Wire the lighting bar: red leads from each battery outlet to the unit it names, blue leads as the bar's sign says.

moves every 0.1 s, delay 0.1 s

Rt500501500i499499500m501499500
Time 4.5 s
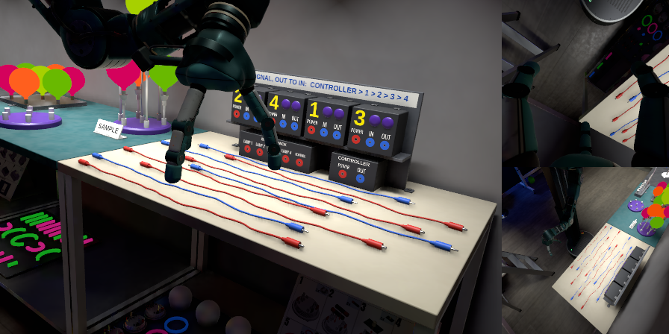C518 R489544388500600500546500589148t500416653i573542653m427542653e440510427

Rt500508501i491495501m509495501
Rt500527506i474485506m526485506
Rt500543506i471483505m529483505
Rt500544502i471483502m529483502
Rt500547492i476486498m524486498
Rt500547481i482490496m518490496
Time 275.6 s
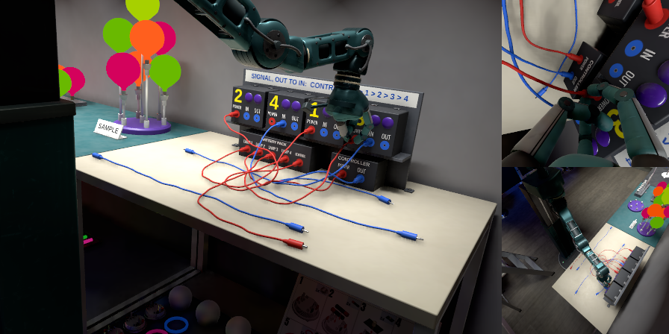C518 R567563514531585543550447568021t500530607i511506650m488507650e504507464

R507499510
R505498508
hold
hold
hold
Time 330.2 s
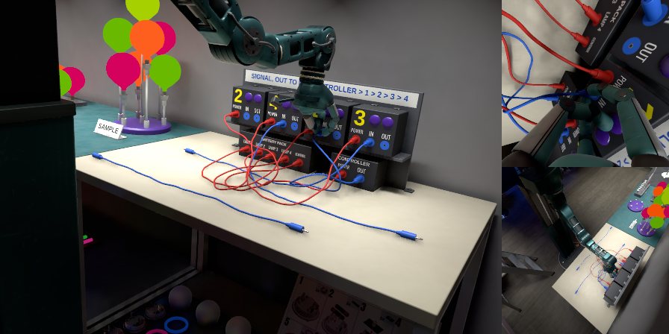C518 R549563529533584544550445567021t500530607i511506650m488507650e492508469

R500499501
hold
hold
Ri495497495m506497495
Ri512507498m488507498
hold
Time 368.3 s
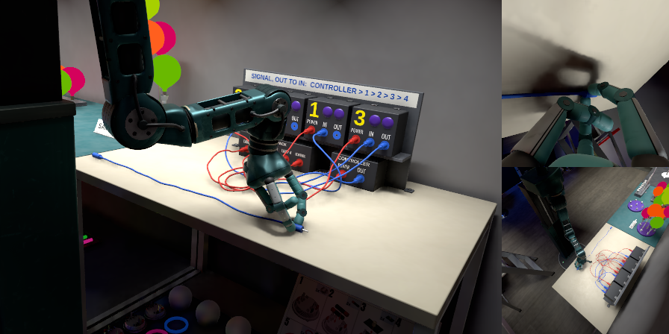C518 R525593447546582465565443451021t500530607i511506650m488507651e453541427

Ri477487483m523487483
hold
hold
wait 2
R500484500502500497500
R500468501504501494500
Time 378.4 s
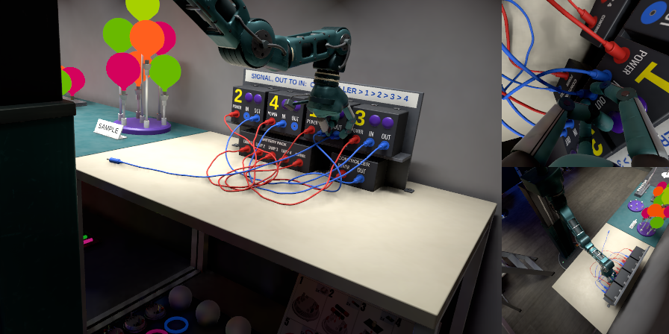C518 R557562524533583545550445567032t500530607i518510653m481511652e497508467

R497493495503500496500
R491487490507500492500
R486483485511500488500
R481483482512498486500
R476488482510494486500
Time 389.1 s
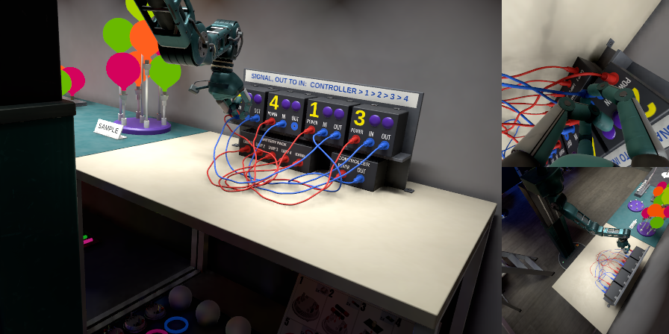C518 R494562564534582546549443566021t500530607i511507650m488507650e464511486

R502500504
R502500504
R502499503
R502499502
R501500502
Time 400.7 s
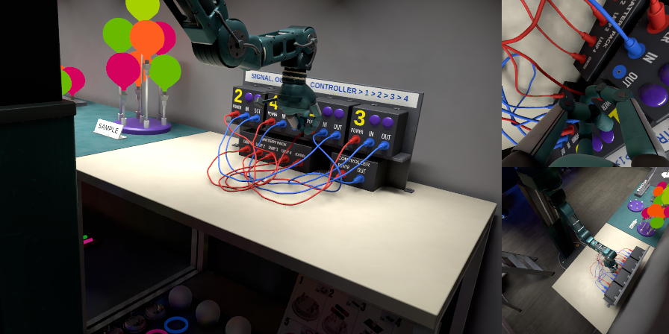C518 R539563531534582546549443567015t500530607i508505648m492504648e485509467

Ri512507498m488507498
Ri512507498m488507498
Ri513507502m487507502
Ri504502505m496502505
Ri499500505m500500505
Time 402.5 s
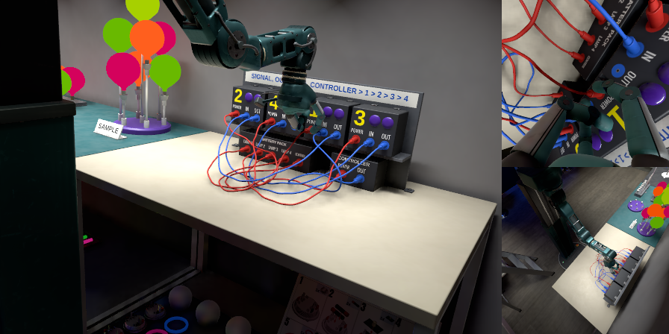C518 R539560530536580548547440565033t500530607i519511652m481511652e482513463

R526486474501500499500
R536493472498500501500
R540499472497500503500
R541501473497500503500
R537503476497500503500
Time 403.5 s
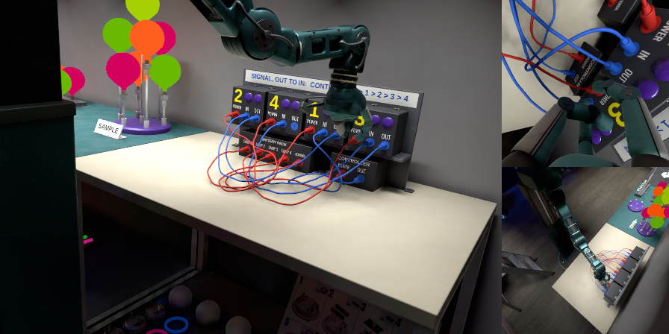C518 R565562511533582546548443566033t500530607i519511652m481511652e499503459

hold
hold
hold
hold
hold
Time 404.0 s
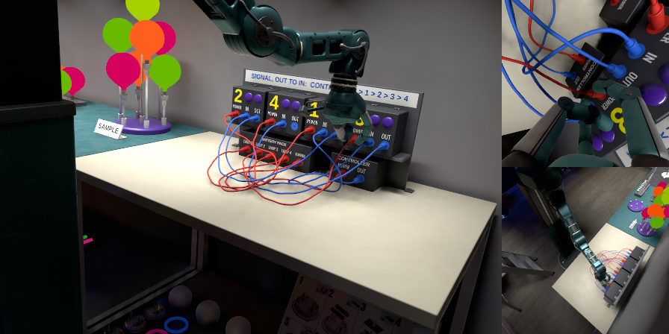C518 R565563512534582546548443566033t500530607i519511652m481511652e499503459

Ri491495500m508495500
Ri477487487m523487487
Ri477487486m523487486
Ri482490487m519489486
Ri478487482m522487482
hold
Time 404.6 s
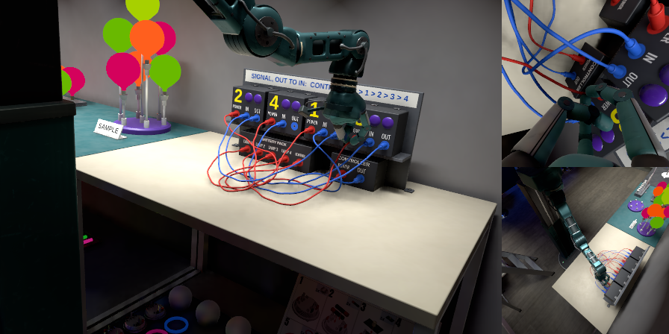C518 R565563512534582546548443566016t500530607i508505649m491505649e499502459

hold
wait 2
R501500502
R502500504
R503498505
R504498507
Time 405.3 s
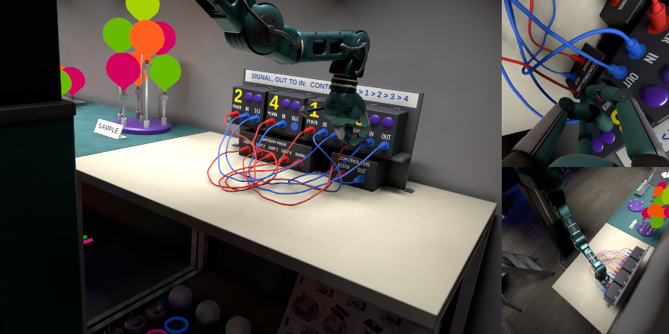C518 R565563512533583546549444567016t500530607i508505649m492505649e500501460

R505498508
R506497509
R507495510
R507495512
hold
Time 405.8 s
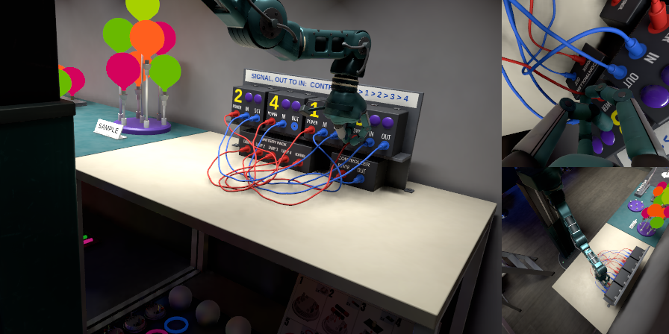C518 R565563512532583545549445567015t500530607i508504648m492505648e502498462

R507496511
hold
R507497510
R503499505
R500500501
R499500500
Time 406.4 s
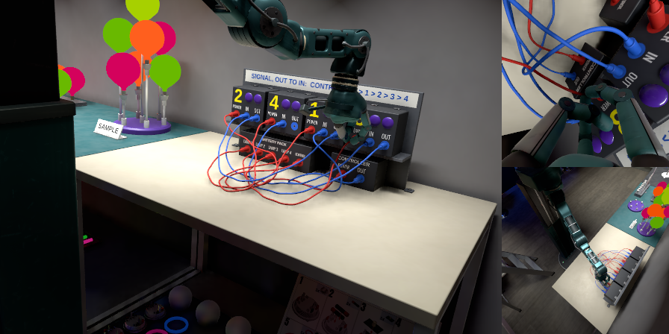C518 R565563512533583545549444567016t500530607i508504648m492505648e500501460

hold
hold
hold
Ri495497496m505497495
Ri512507498m488507498
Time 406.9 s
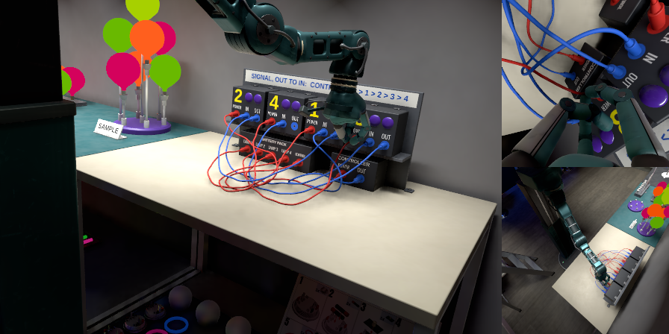C518 R565563512533582546549443566016t500530607i508505648m492505648e500502460

hold
Ri512507498m488507498
Ri509505504m492505503
Ri503501506m498501505
Ri498499505m502499505
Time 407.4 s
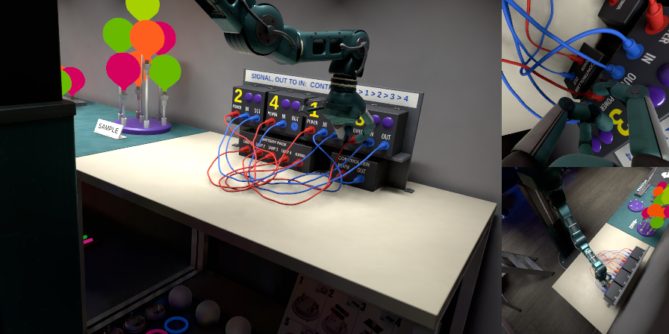C518 R565563512534582546548443566037t500530607i522513648m478513647e500502460

Ri497498503m503498504
hold
Ri499499501
hold
hold
R495488492500500499500
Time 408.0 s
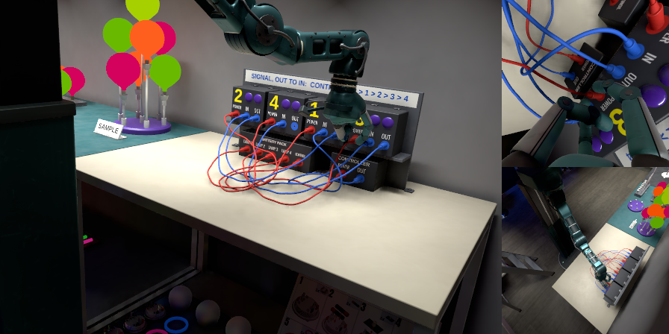C518 R565563512534582546548443566033t500530607i519511652m481511652e500502460

R489477483502500498500
R482477474505500495500
R478482469507500493500
R475489465510500492500
R474495464512500492500
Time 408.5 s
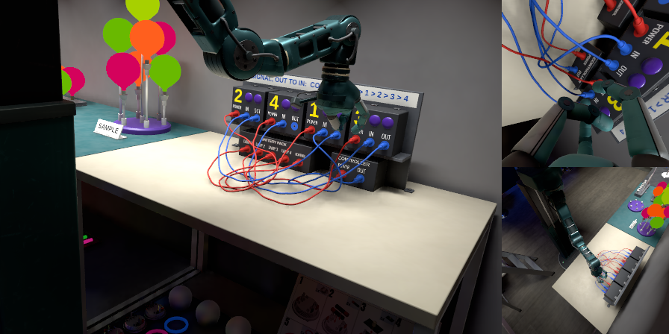C518 R557553501540575552543434562033t500530607i519511652m481511652e486519447

R476499467510500494500
R482500474507500497500
R489500485504500499500
R496500495
hold
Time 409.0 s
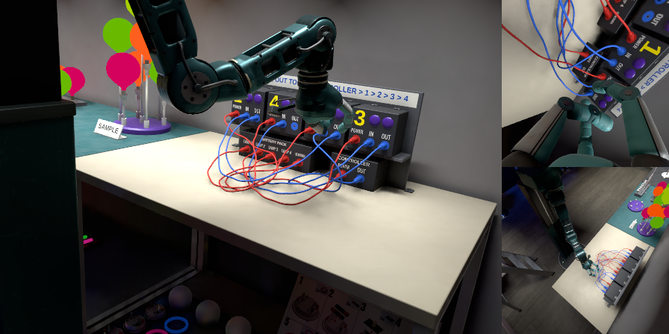C518 R547552488546564562538423552033t500530607i519511652m481511652e473527436

R501501500
hold
hold
Rt500476532i498499500m502499500
Rt500452542i503502500m497502500
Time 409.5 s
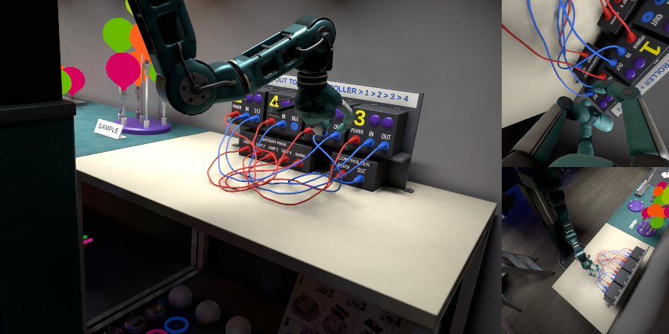C518 R548553488546564562538423552032t500529608i519511652m481511652e473527436

Rt500449536i508505500m492505500
Rt500457517i513508500m487508500
Rt500472506i516509500m485509500
Rt500478502i516509500m484509500
Rt500481500i516509500m484509500
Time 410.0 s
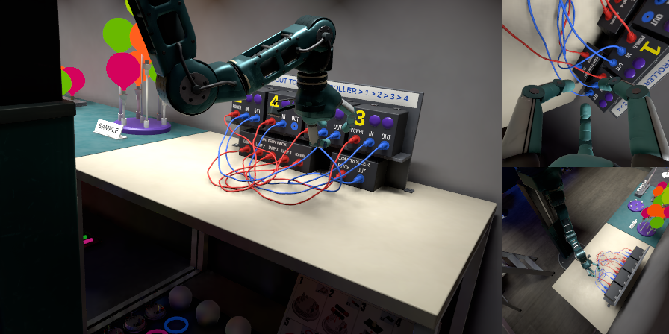C518 R548553488546564562538423552058t500465652i533519653m467519653e473527436

Rt500480500i516509500m484509500
Rt500479500i517510500m483510500
Rt500481500i517510500m483510500
Rt500481500i516509500m484509500
Rt500483500i515509500m485509500
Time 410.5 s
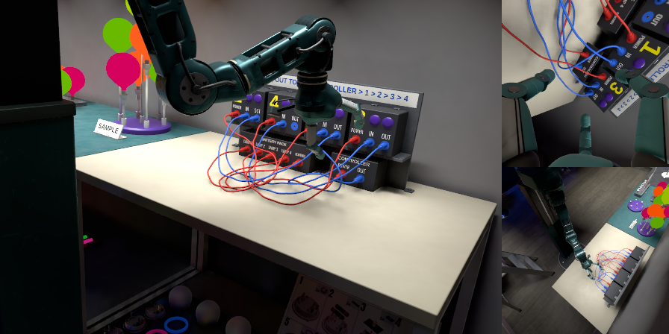C518 R548553488546564561538423552117t500433653i558533653m442533653e473527436

Rt500488500i509505500m491505500
Rt500494500i508504499m492504499
Rt500496500
Rt500497500
hold
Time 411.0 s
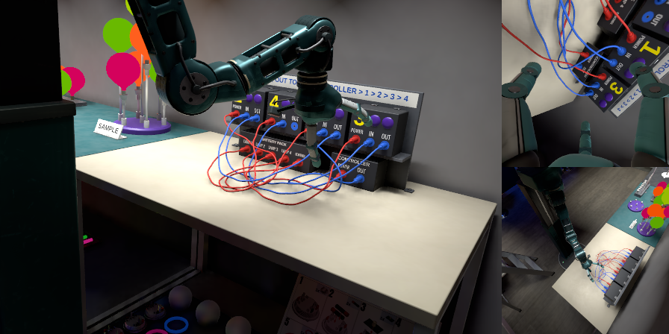C518 R548553488546564561538423552148t500417653i572542652m428542652e473527436

hold
hold
hold
hold
hold
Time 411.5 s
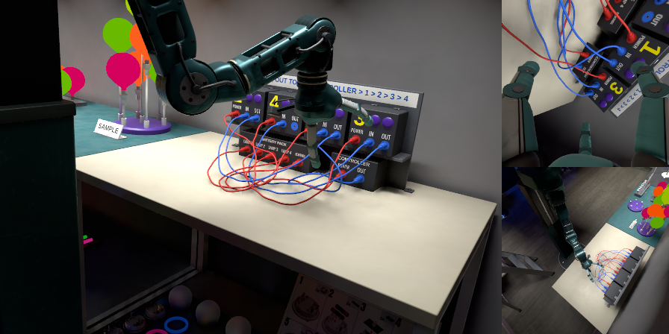C518 R548553488546564561538423552148t500415653i573542652m427542652e473527436

hold
hold
hold
hold
hold
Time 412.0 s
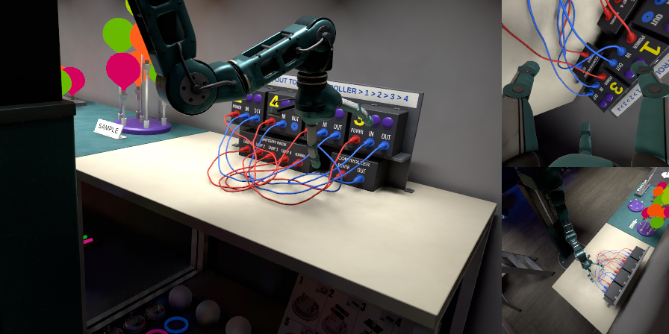C518 R548553488546564561538423552148t500415653i573542652m427542652e473527436

done
